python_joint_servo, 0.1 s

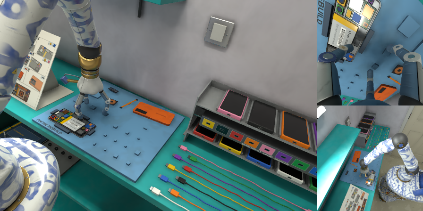R joints 8 32 24 114 -19 38 29, 469 86 847, -1 0 -100, 100 -1 -1, 88, tips 0 -52 147, 45 26 147, -45 26 147. Torso joints 503. Base. Camera -34 -390 1375, 76 30 -57, 47 -87 17
arm.servo_j([0.135, 0.556, 0.414, 1.990, -0.339, 0.670, 0.500])
arm.gripper.move(0.088)
arm.move_thumb(0.000, -0.052, 0.147)
arm.move_index(0.045, 0.026, 0.147)
arm.move_middle(-0.045, 0.026, 0.147)
torso.move(0.503)
base.move(0.000, 0.000, 0.000)

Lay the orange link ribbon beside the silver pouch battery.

arm.servo_j([0.136, 0.662, 0.404, 1.780, -0.349, 0.772, 0.451])
arm.gripper.move(0.120)
arm.move_thumb(0.000, -0.070, 0.146)
arm.move_index(0.061, 0.035, 0.146)
arm.move_middle(-0.061, 0.035, 0.146)
